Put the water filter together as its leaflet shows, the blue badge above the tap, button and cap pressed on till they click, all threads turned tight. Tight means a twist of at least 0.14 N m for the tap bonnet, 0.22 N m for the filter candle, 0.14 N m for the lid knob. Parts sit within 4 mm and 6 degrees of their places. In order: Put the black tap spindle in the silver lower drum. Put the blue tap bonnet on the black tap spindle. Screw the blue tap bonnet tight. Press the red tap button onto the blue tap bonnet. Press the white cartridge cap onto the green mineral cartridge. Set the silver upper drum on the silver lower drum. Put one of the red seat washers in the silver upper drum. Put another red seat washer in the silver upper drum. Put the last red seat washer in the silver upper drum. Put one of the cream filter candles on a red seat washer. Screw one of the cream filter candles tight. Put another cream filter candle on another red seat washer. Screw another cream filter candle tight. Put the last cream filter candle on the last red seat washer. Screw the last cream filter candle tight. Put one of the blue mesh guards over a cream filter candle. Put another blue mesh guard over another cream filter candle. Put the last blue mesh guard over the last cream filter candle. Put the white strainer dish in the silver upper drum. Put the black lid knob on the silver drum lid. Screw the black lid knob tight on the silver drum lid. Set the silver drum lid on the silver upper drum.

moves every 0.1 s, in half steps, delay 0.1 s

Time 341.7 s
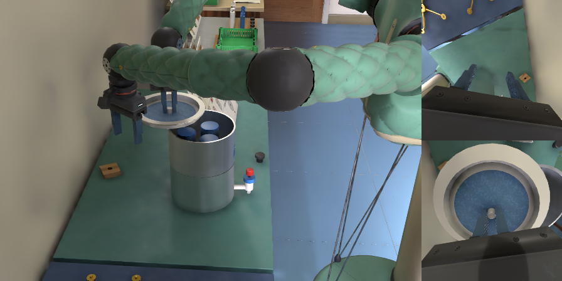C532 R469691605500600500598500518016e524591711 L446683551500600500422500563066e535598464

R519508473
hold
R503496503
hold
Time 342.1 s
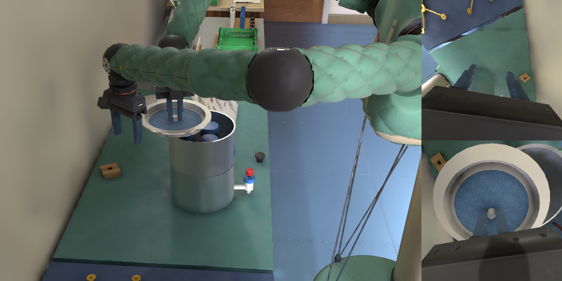C532 R474694597500600500598500519016e522591705 L446683551500600500422500563066e535598464

hold
hold
hold
hold
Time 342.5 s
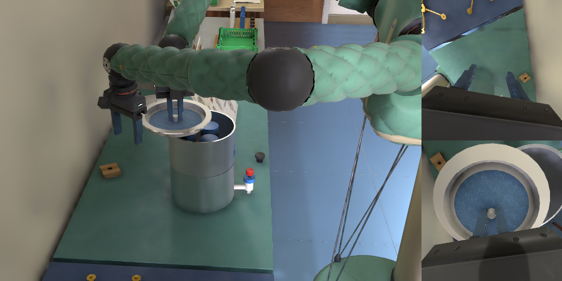C532 R474694597500600500598500519016e522591705 L446683551500600500422500563066e535598464

hold
hold
hold
R503496503
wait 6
R530500508
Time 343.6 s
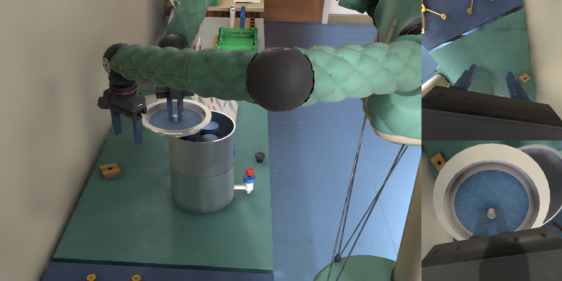C532 R474694597500600500598500519016e522591705 L446683551500600500422500563066e535598464

R558504512
R576506517
R578506516
R564510512
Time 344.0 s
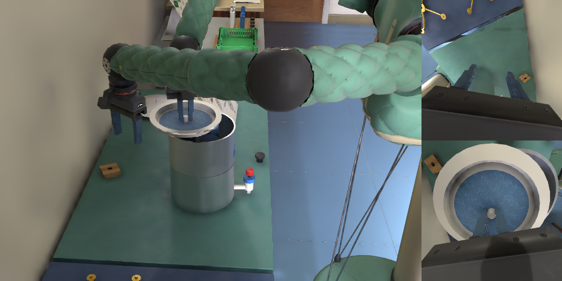C532 R481695599500600500598500519016e523590709 L446683551500600500422500563066e535598464

R540512507e498508499
R520508504
hold
hold
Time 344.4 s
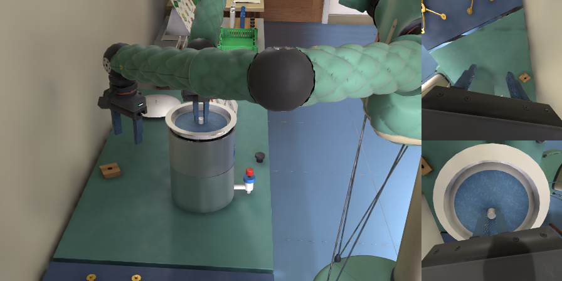C532 R493698601500600500598500519016e524589711 L446683551500600500422500563066e535598464

hold
R503498503
R502502501
R502506501
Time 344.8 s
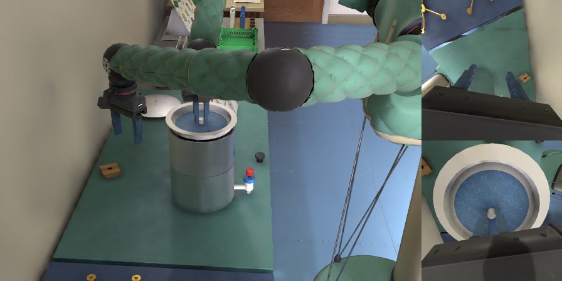C532 R493698601500600500598500519016e524589711 L446683551500600500422500563066e535598464

R502508501
R502508501
R502508501
R502508501498498501500
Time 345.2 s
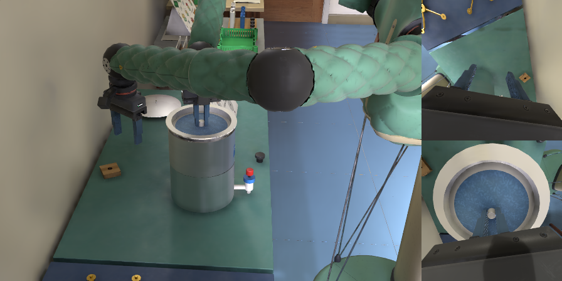C532 R493700601500600500598500519016e524590711 L446683551500600500422500563066e535598464

R503508503
R503508503
R502496501
hold
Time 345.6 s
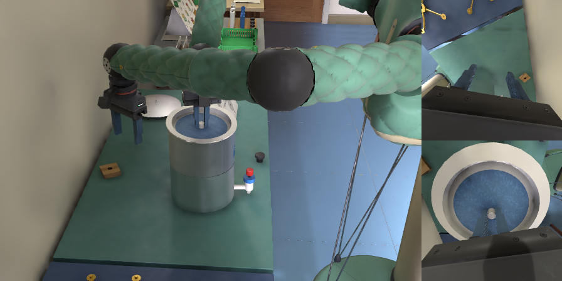C532 R493702601499600499598501519016e524591711 L446683551500600500422500563066e535598464

hold
hold
hold
R503496503
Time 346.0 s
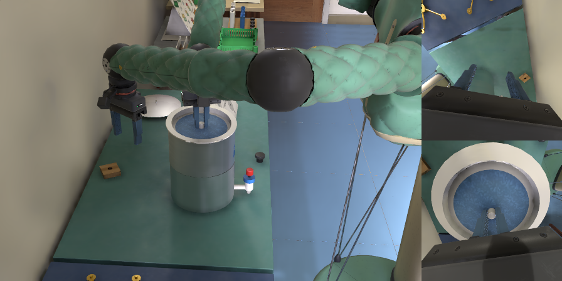C532 R493702601500600499598500520016e524591711 L446683551500600500422500563066e535598464

R501496504
R499498502500502500500
R496500501
R498500501502502501500
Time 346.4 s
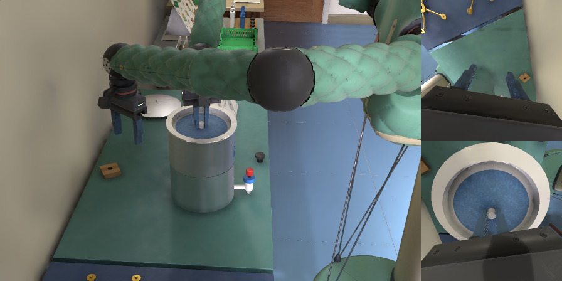C532 R493702601500600499598500519016e524591711 L446683551500600500422500563066e535598464

hold
R500498500
R502498499
R504498501
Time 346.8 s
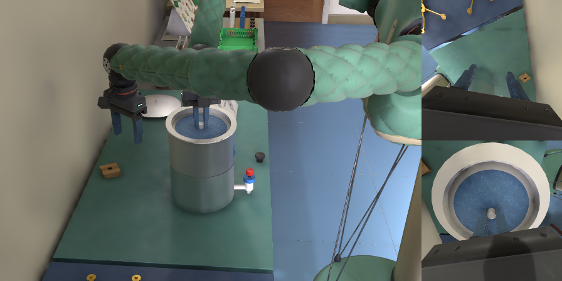C532 R493702600500600500598500518016e523591710 L446683551500600500422500563066e535598464

R506498500
R507498502
R506496505
R504496507
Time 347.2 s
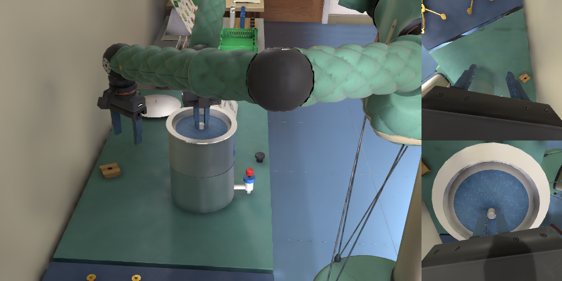C532 R493702600500600500598500518016e523591710 L446683551500600500422500563066e535598464

R502496508
R500496506
R500496506
R497498505
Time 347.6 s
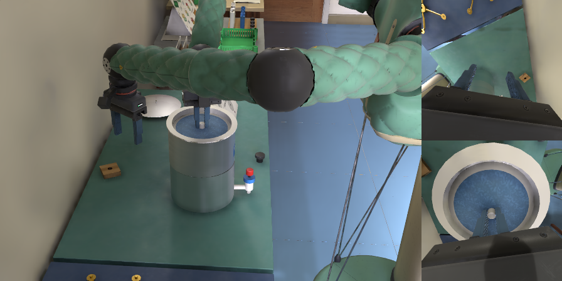C532 R493702601500600500598500518016e524591711 L446683551500600500422500563066e535598464

R497498503
R498496501
R498496501
hold
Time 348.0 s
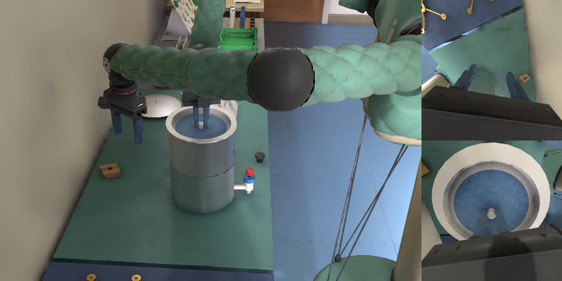C532 R493702601500600500598500518016e524591711 L446683551500600500422500563066e535598464

hold
R499498502
R499502502498498501500
R501508502
R501510502
R501508502501498502500
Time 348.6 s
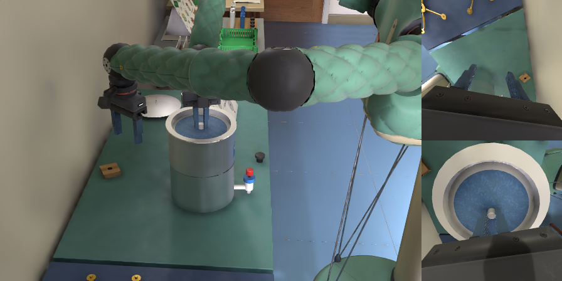C532 R493703601500600499598500518016e523592711 L446683551500600500422500563066e535598464

R502496501500500500500
R501496502500500500500
hold
hold
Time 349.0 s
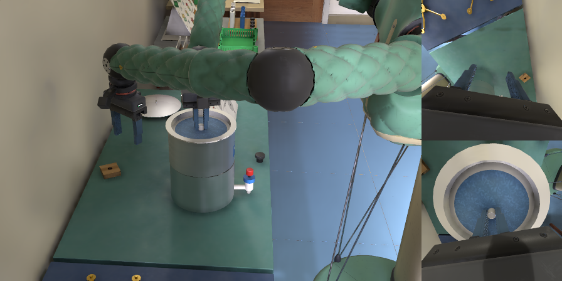C532 R493704601500600500598500519016e523593711 L446683551500600500422500563066e535598464

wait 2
R502498501501500502500
hold
R505496503
hold
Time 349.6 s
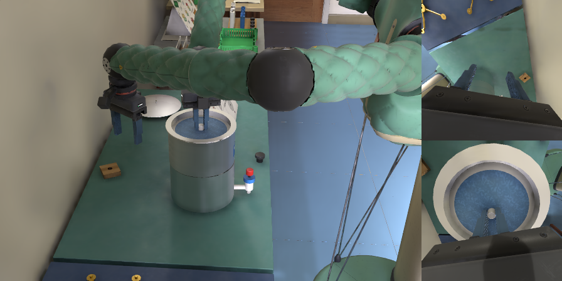C532 R493704601500600500598500519016e523592711 L446683551500600500422500563066e535598464

hold
hold
R502498501500500500515
hold
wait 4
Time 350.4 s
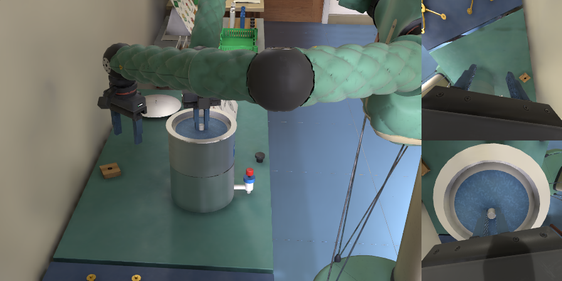C532 R493704601500600500598500519016e523592711 L446683551500600500422500563066e535598464

hold
hold
R503480503
R506450505
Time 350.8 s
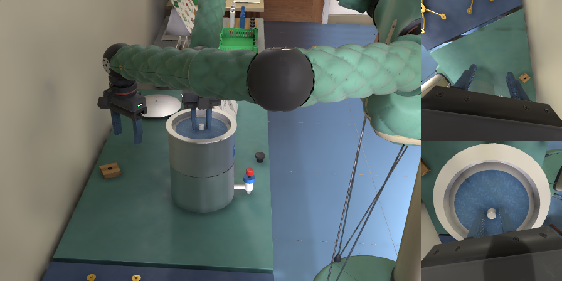C532 R493703601500600500598500519031e523592711 L446683551500600500422500563066e535598464

R526436524500496500500
R559450555500492500500
R581470580500490500500
R589482588500488500500e543488581
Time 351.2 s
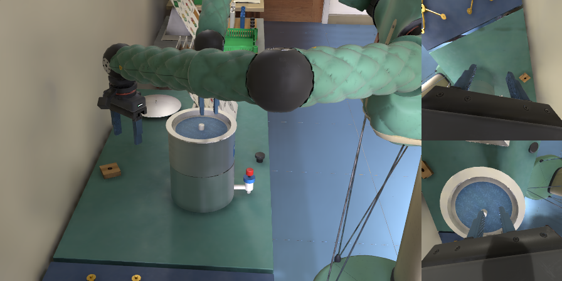C532 R499694606500600500598500522031e528586719 L446683551500600500422500563066e535598464

R591498587500488500507e543498579
R588514582500486500500e541508573
R582540578501486498512
R573564568501486498500
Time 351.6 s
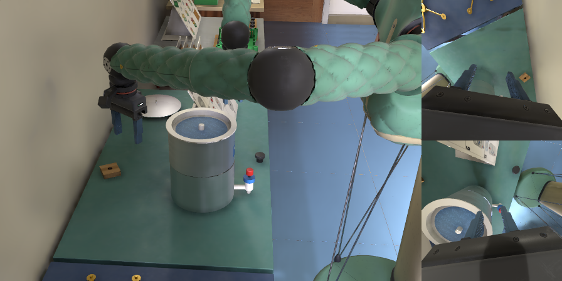C532 R518693625499600499595501531038e539583737 L446682551500600500422500563066e535598464

R562586559502486499505
R555598552500486500500e501564531
R552602547500486500503e498566520
R552600547500486500500e499568519
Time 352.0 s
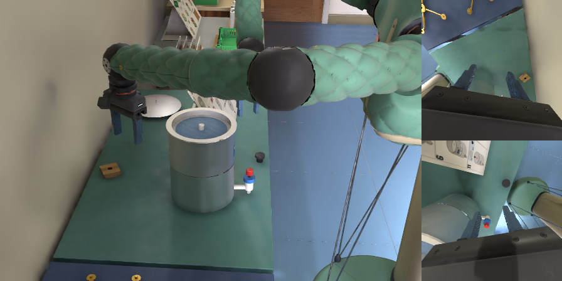C532 R532713639500600500591501542051e542594747 L446683551500600500422500563066e535598464

R551600545500488500500e499570519
R548604542500488500500e498576515
R538606535500490500500e495582506
R520602519e488578493
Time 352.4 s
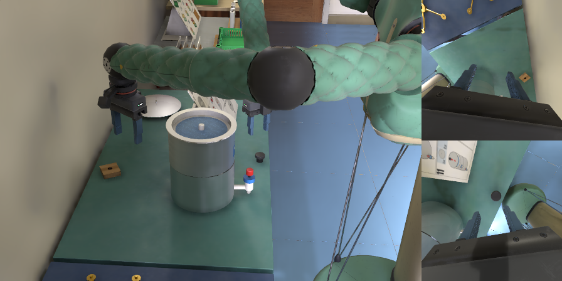C532 R543736647500600500587500550051e543608751 L446683551500600500422500563066e535598464

R511592509500498500500e486576489
R505570503e501580504 Le486502517
R502544501e509568510
Re506532506
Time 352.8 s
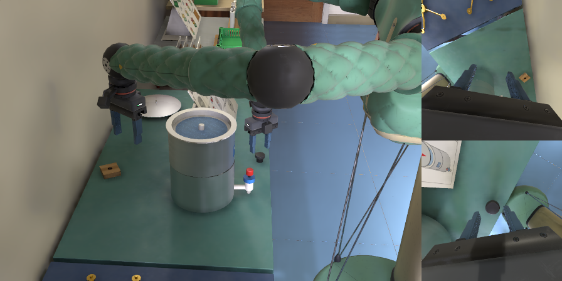C532 R544755649500600500586500552051e542625752 L446683551500600500422500563066e535597465

R502498499
hold
hold
hold
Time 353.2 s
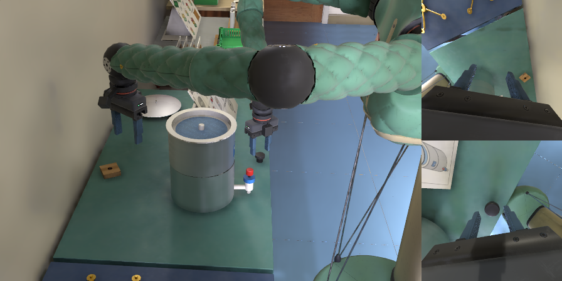C532 R544756649500600500586500552051e543629753 L446683551500600500422500563066e535597464

hold
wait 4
R502498499
hold
hold
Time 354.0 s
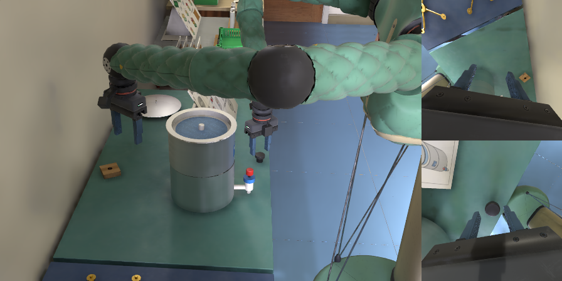C532 R544756649500600500586500551051e543629753 L446683551500600500422500563066e535597465

hold
R502500501
R502506501e499512498
R504508501e502520499
R504510501e505526503
R504510501e506524505
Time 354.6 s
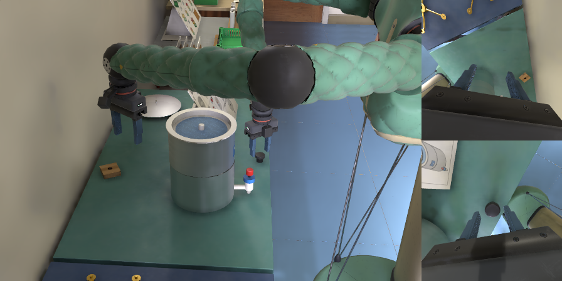C532 R544757649500600500586500551051e543631753 L446683551500600500422500563066e535597465

R502510501e504524501
R502510501e502518501
R502508501e502516501
R502502499e501514498
